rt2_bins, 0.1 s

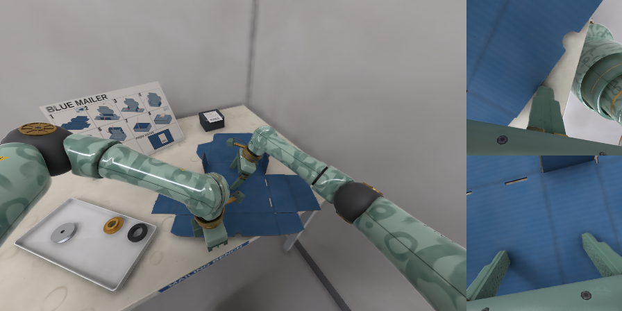R 584 -1 18, -1 48 -88, 100 3 0, 99. L 344 55 22, -6 1 -100, -92 -38 6, 0. Base. Head 0 42. Camera 172 -1 498, 75 0 -67, 0 -100 0

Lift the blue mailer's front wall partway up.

0 128 128 128 128 128 128 25 126 128 125 128 128 128 255 128 128 128 128 128
